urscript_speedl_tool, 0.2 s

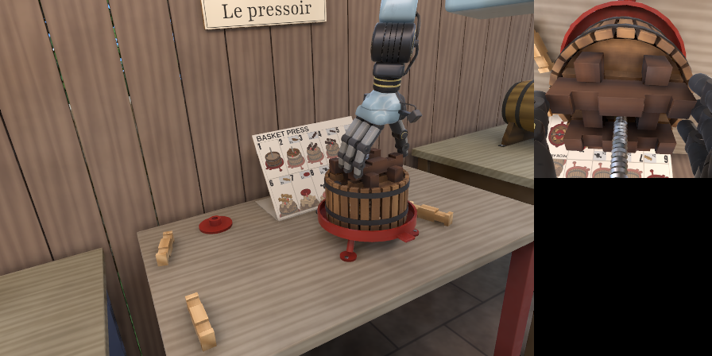R 256 279 843, -7 99 16, -90 1 -43, 152, tips 0 -94 175, 30 80 179, 0 86 177, -30 80 179. Camera 525, -3 34 94, 100 9 0

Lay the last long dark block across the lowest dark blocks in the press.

speedl(in_tool([0.002, 0.003, 0.016, 0.00, 0.00, 0.00]), a=5)
rq_move(16)
set_thumb([0.000, -0.020, -0.008])
set_index([0.000, 0.000, 0.000])
set_middle([0.000, 0.038, -0.008])
set_ring([0.000, 0.000, 0.000])
